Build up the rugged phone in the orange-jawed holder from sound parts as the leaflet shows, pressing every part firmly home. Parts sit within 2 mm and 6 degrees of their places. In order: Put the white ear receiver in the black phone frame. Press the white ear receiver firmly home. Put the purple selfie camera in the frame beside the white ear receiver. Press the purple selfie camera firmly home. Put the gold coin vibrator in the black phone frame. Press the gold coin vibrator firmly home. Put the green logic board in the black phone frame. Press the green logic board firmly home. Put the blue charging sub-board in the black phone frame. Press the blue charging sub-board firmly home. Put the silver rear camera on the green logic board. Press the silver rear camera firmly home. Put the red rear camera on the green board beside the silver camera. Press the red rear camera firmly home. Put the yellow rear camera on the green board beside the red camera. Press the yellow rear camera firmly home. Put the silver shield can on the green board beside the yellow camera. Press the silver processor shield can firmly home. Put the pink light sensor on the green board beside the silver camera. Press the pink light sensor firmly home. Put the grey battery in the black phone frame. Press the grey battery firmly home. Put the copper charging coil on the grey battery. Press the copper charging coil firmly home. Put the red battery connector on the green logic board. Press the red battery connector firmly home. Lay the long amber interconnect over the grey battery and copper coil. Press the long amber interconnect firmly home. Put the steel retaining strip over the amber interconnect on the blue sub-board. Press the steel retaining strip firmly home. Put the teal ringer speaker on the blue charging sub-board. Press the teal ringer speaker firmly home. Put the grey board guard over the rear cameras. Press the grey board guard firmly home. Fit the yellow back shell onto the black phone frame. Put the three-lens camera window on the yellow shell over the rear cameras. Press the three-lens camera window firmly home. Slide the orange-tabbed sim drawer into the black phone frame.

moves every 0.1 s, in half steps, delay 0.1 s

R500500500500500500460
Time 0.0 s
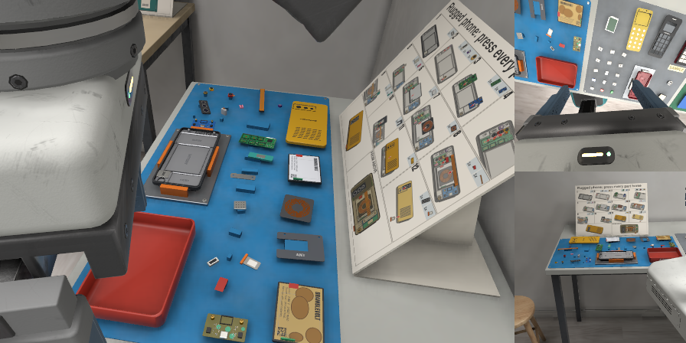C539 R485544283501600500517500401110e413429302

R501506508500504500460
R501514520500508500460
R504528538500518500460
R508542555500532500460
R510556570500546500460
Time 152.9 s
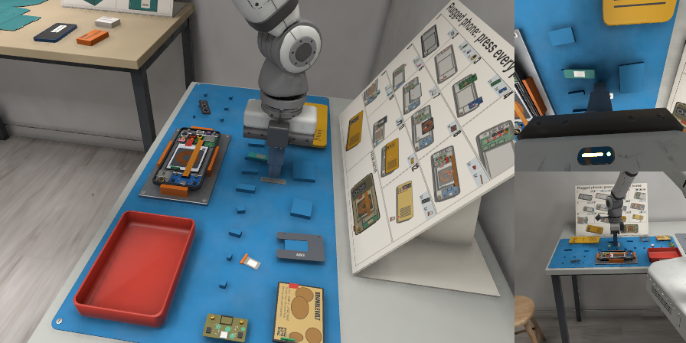C539 R515601376500600500599500486000e458473349

R498502485
R498502487
R498502490
R499502489
R498502487
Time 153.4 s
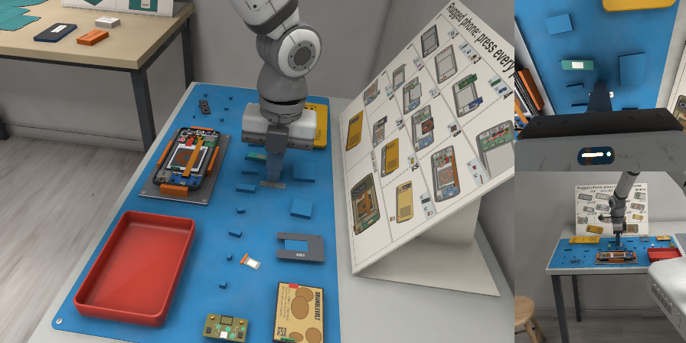C539 R514601373500600500599500485000e458472347

R496502489
R496502489
R498502487
R498502487
R499502486
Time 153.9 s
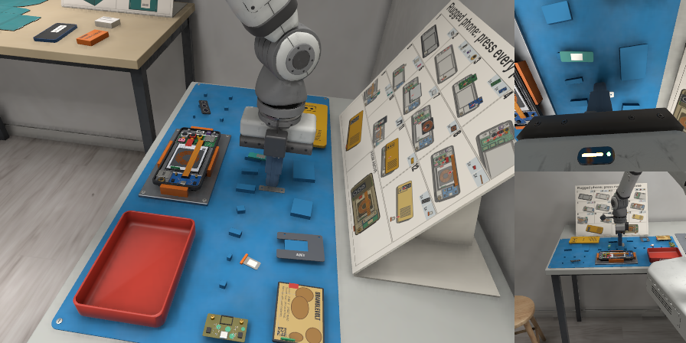C539 R513601370500600500599500485000e458471346

R498502487
R498502487
R498502490
R498502490
R496502489
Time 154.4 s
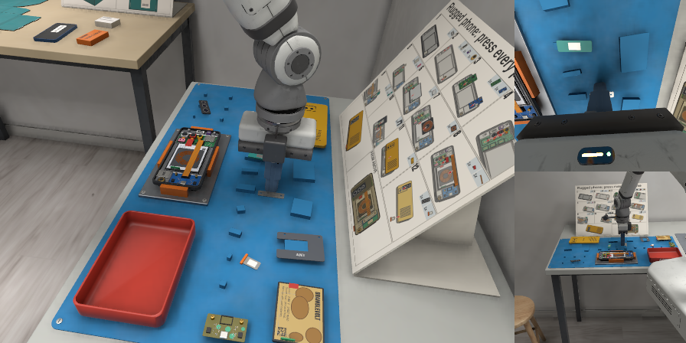C539 R513601367500600500599500485000e458470344

R498502487
R498502487
R499502489
R499502489
R498502487
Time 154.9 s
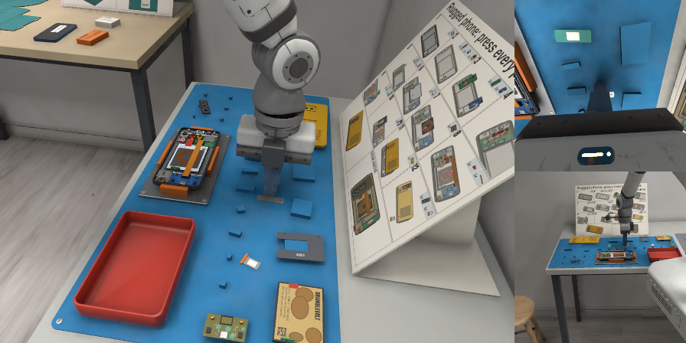C539 R513601364500600500599500485000e458469342

R496502489
R498502490
R498502490
R498502487
R498502487
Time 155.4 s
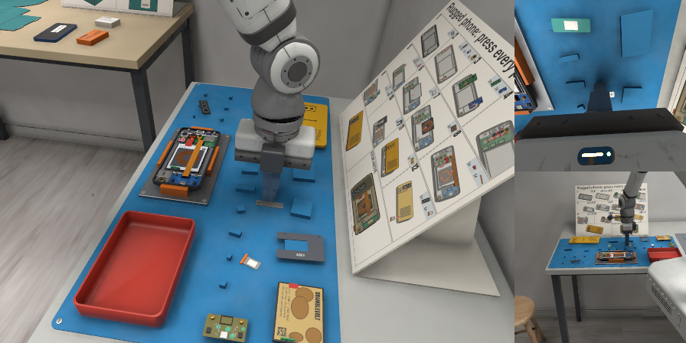C539 R512601361500600500599500485000e458468341

R499502489
R499502489
R498502487
R496502489
R498502490
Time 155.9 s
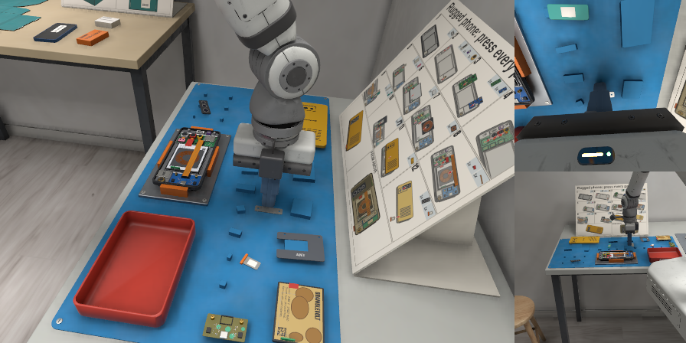C539 R511601358500600500599500485000e458468339

R499502489
R498502487
R498502487
R498502487
R498502487
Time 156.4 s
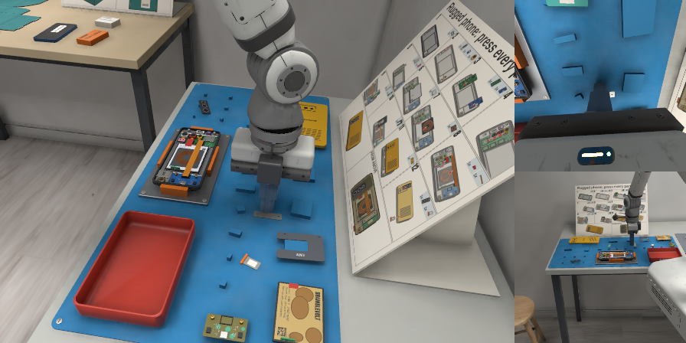C539 R511601355500600500599500485000e459467337

R498502487
R499502489
R498502487
R496502489
R496502489
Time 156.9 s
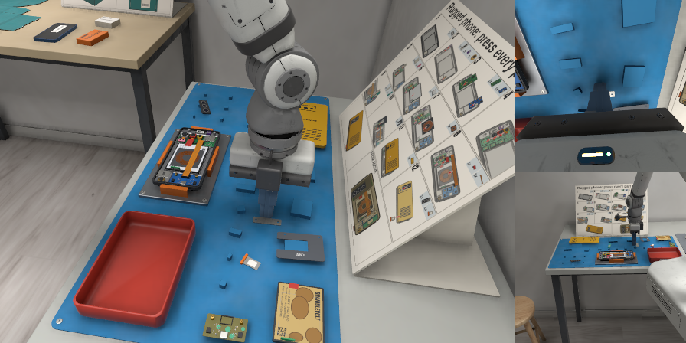C539 R510601352500600500599500485000e459466336

R499502492
hold
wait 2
R502500501
R500500503
R500496503
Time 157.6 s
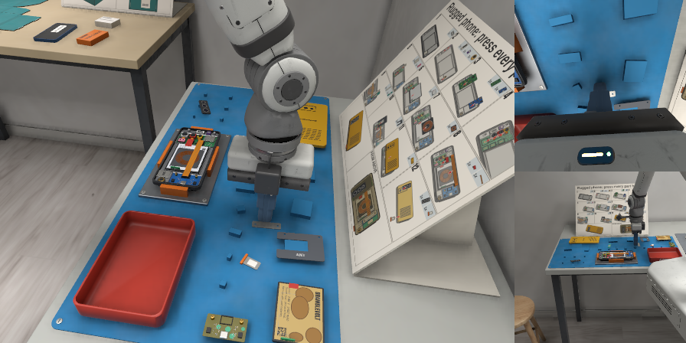C539 R510601350500600500599500485000e459466335

R502492501500502500500
R504486498500512500500
R505484497500526500500
R510488495500546500500
R514494493498564499500
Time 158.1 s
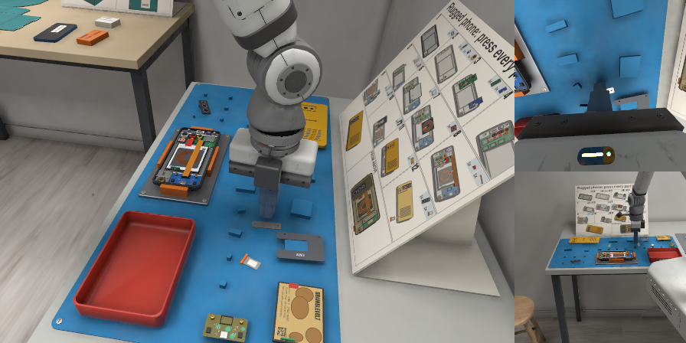C539 R511598350500600500594500467000e458465334

R514498491498574499500
R514500491500576500500
R514500491500576500500
R514500491500576500500
R512500492500576500500
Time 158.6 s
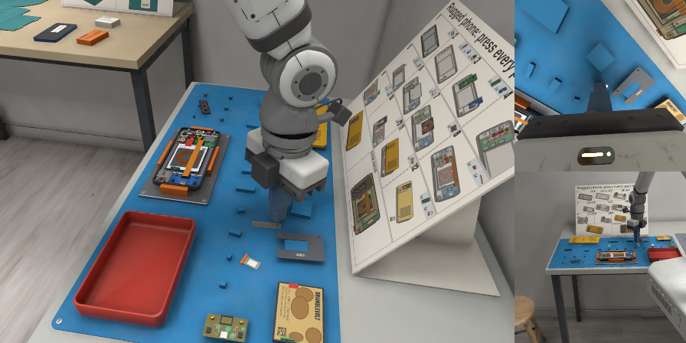C539 R515598347500600500545500411000e459466333

R512500492498576499500
R514500491498574499500
R512502492500568500500
R508506494500550500500
R505508497500530500500
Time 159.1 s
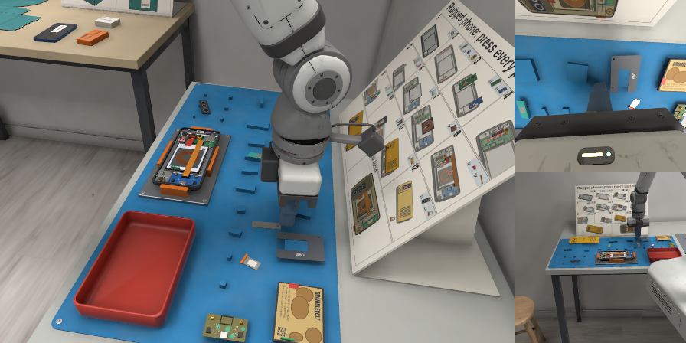C539 R518598345500600500491500400000e461468331

hold
R501502498
hold
hold
R500502500
R503504500
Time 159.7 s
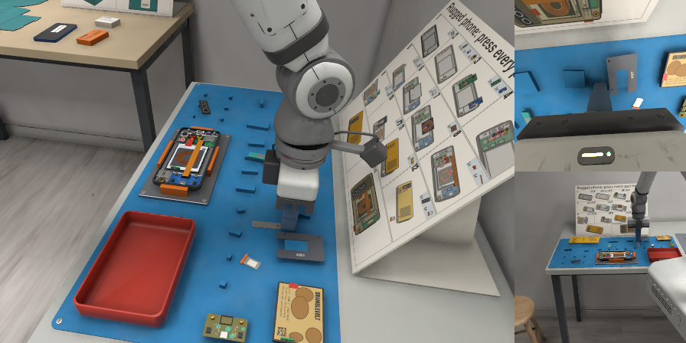C539 R519599345500600500486500401000e461469331

R503506500
R500508500
hold
R500504500
R500502500
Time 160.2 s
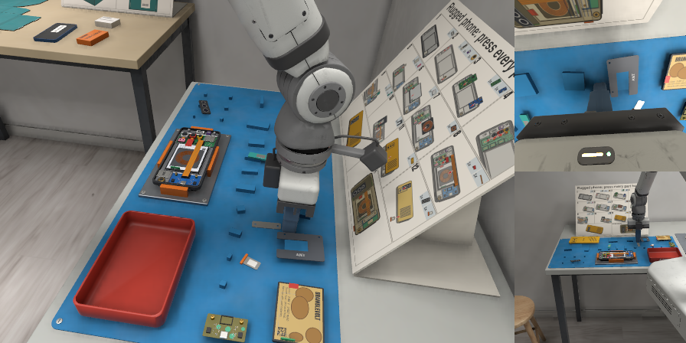C539 R519601345500600500486500401000e462470331

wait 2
R497502500
R492502501
R489502501
R486502501500500500500
R485502502
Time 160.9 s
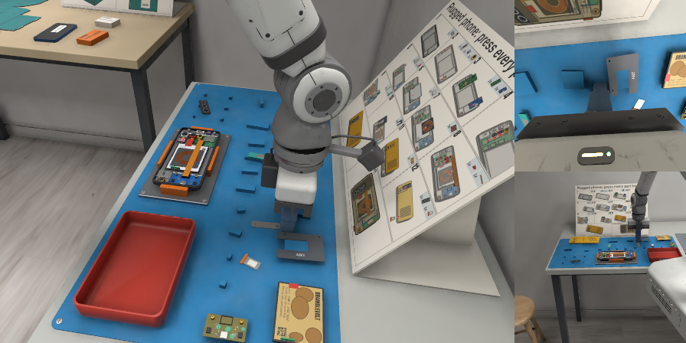C539 R518601345500600500486500401000e461469332

R485502502
R486502504
R487502502
R487502502
R489502501
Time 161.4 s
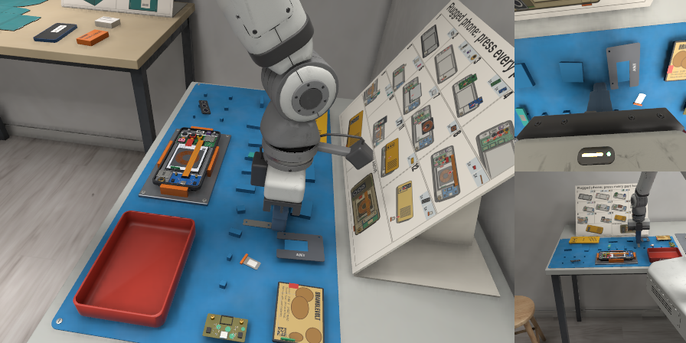C539 R515601346500600500486500401000e460467332

R489502501
R489502501
R489502501
R489502501
R489502501
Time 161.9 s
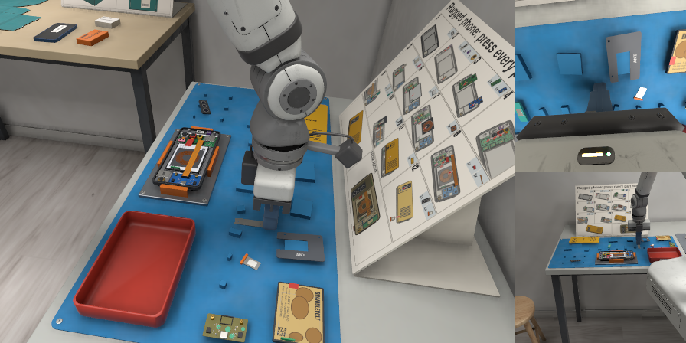C539 R511601346500600500486500401000e459466333

R489502501
R487502502
R487502502
R487502502
R489502501
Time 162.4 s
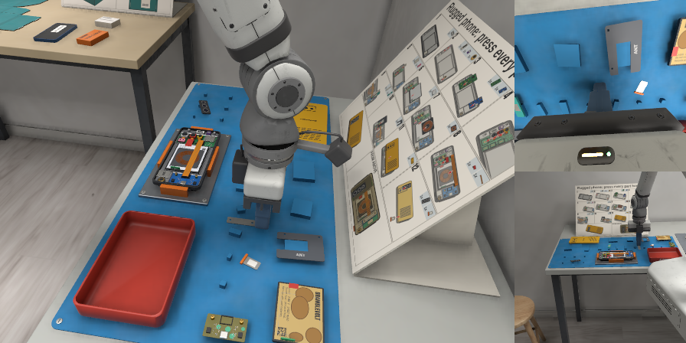C539 R508601347500600500486500401000e458465333

R489502501
R487502502
R490502502
R490502502
R487502502
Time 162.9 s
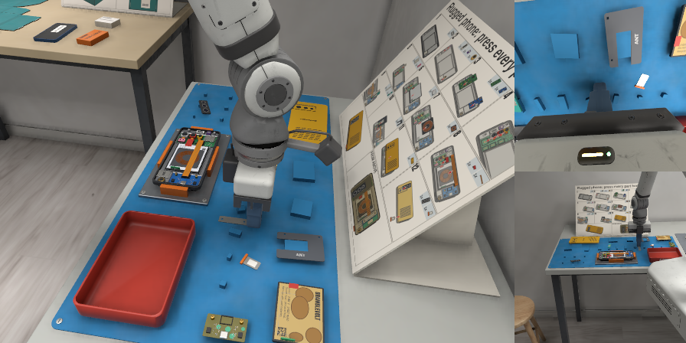C539 R505601347500600500486500401000e457463334

R487502502
R489502501
R489502501
R489502501
R487502502
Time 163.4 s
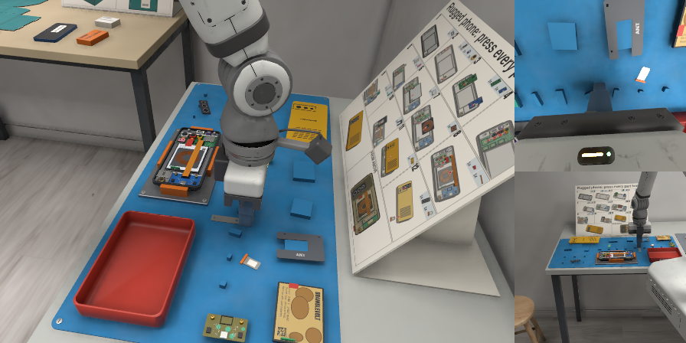C539 R502601347500600500486500401000e456462334

R487502502
R489502501
R489502501
R489502501
R487502502
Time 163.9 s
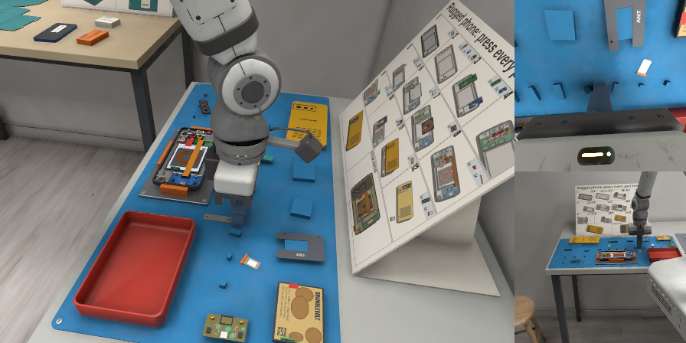C539 R499601348500600500486500401000e455461335

R489502504
R490502502
R487502502
R489502501
R487502502
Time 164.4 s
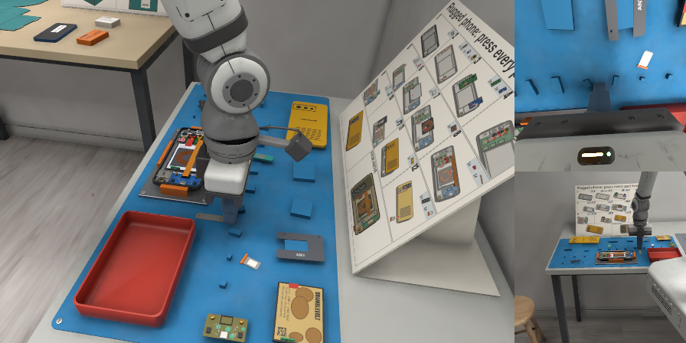C539 R496601348500600500486500401000e454460335

R487502502
R489502501
R489502501
R489502501
R489502501
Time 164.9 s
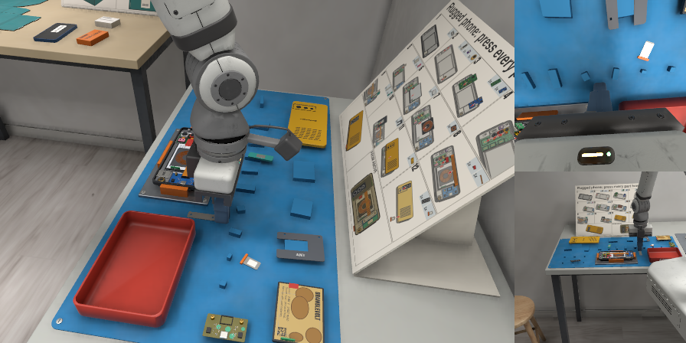C539 R493601349500600500486500401000e453459336

R487502502
R487502502
R490502502
R490502502
R489502501
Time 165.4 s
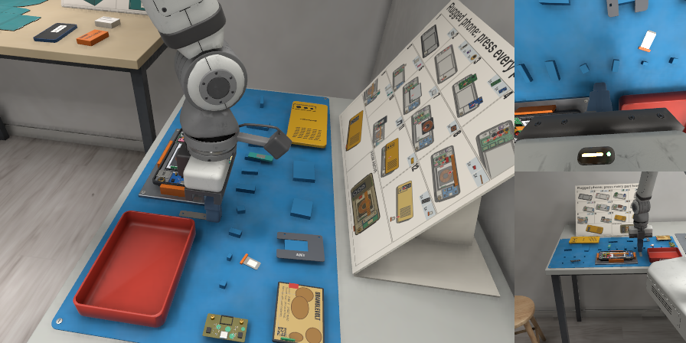C539 R490601349500600500486500401000e452458336

R487502502
R487502502
R487502502
R487502502
R490502502
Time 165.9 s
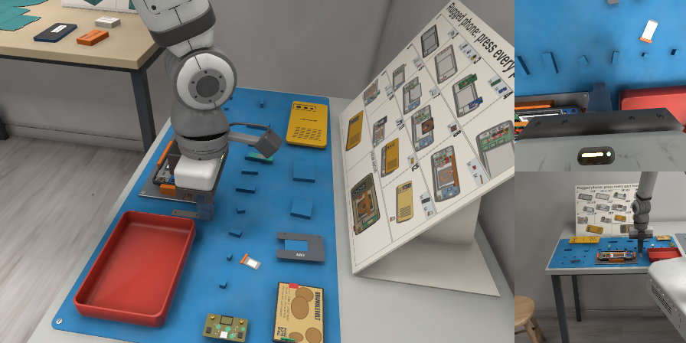C539 R487601350500600500486500401000e451457337

R490502502
R489502501
R486502501
R489502501
R489502501
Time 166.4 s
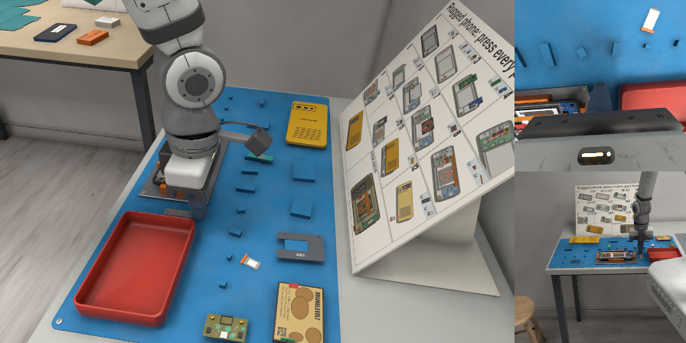C539 R484601350500600500486500401000e450456338

R487502502
R487502502
R490502502
R490502502
R487502502
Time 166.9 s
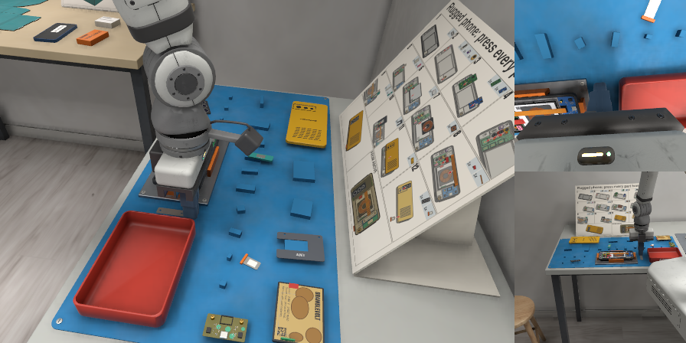C539 R481601350500600500486500401000e449455338

R487502502
R487502502
R487502502
R487502502
R489502501
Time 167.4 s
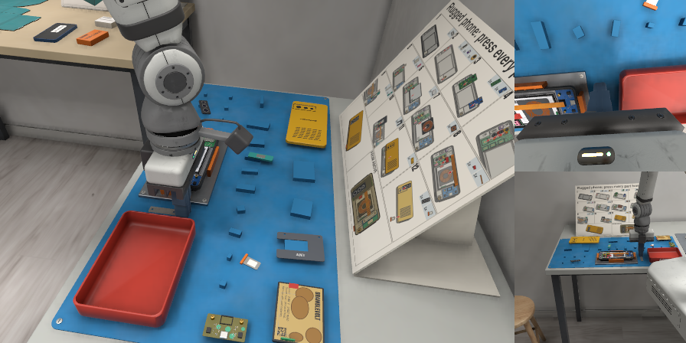C539 R478601351500600500486500401000e448455339

R490502502
R489502501
R487502502
R487502502
R490502502
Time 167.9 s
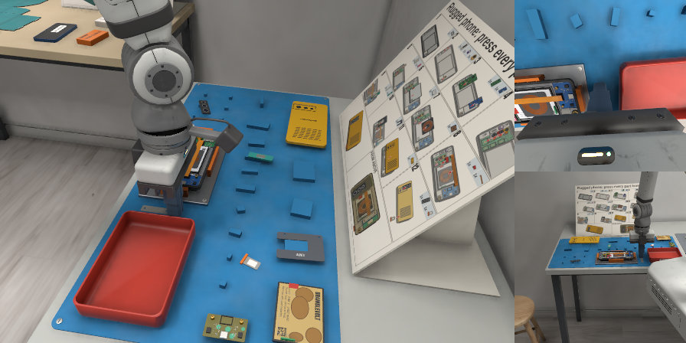C539 R475601351500600500486500401000e447454340

R490502502
R486502501
R487502502
R489502501
R490502502
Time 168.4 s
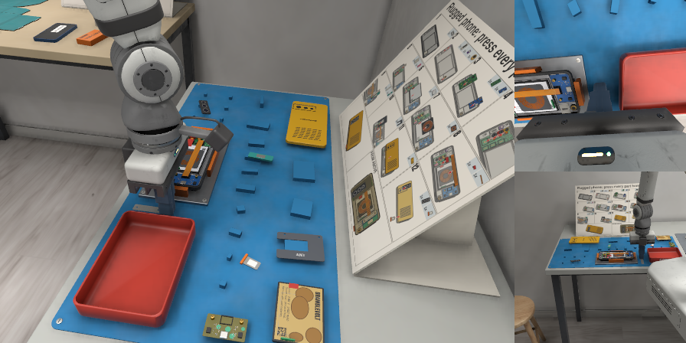C539 R472601352500600500486500401000e446453341

hold
hold
hold
R499502502
R494502500
R490502502
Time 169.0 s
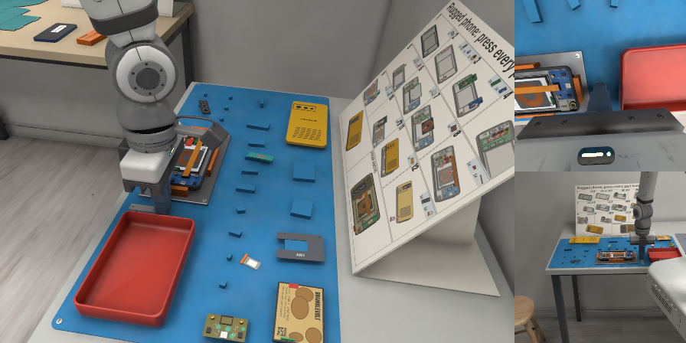C539 R470601352500600500486500401000e445453341

R490502502
R490502502
R489502501
R489502501
R490502502
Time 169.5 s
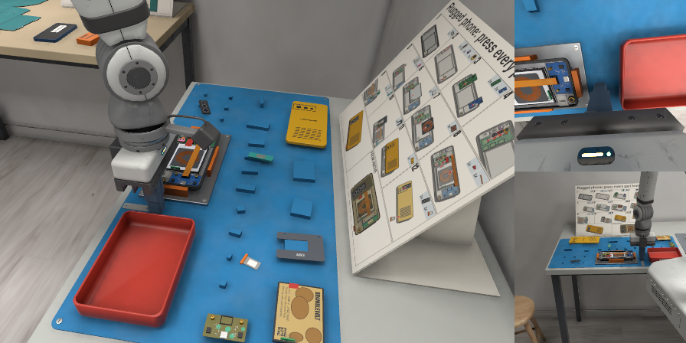C539 R468601352500600500486500401000e444453342

R490502502
R487502502
R489502501
R490502502
R490502502
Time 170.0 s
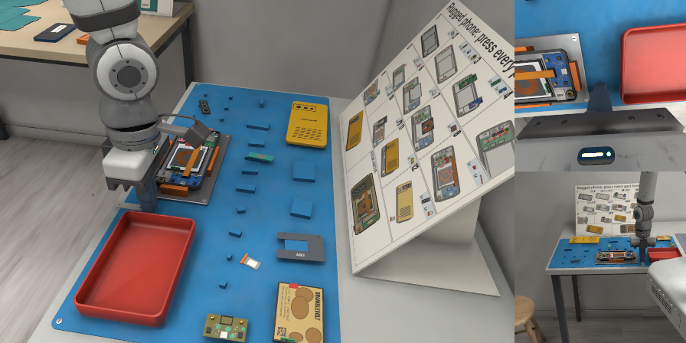C539 R465601353500600500486500401000e443452343

hold
hold
hold
R503502500
R503500500
R503496500
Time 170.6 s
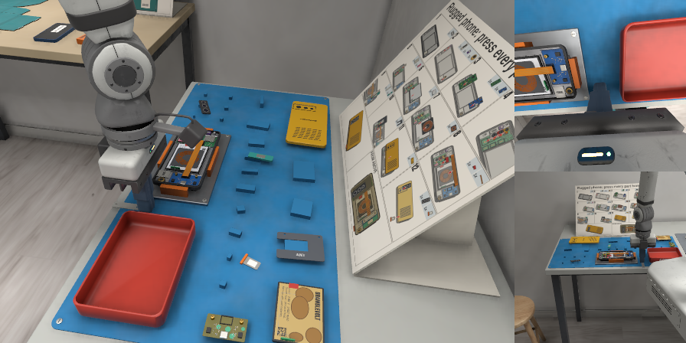C539 R464601353500600500486500401000e443452343

R503492500500500500520
R494486500
R486484501
R466488505
R451494507500502500500
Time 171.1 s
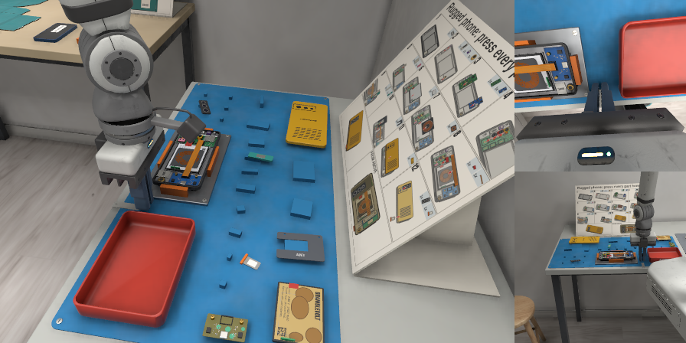C539 R462598353500600500486500401013e440449343

R447498509
R454502507
R469508505
R483512504
hold
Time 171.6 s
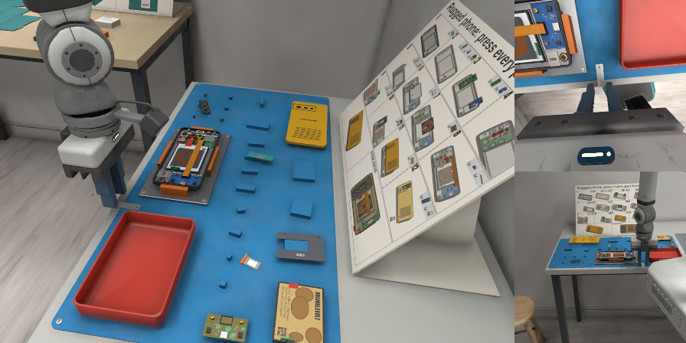C539 R451599355500600500485500401020e437449347

hold
hold
R500502497
R501506496500498500500
R501508496
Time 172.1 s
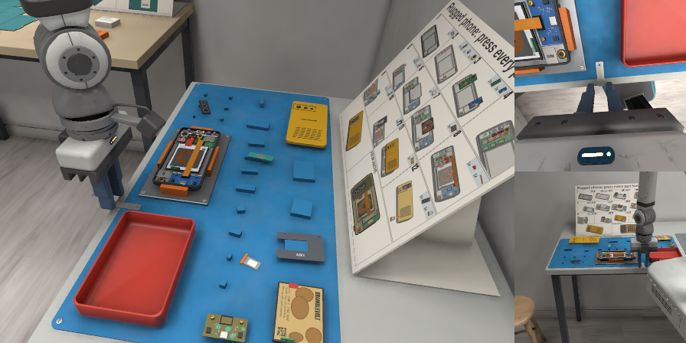C539 R451600355500600500486500401020e438449347

R501508498
R500506500
hold
hold
hold
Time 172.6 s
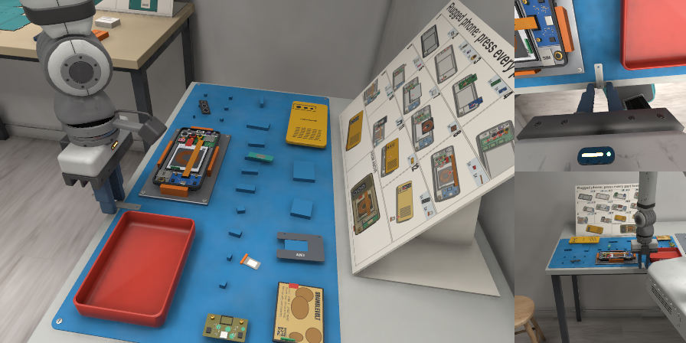C539 R451601355500600500486500401020e439450347

R500500500500500500494
hold
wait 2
R498500499500500500495
hold
R500500500500500500496
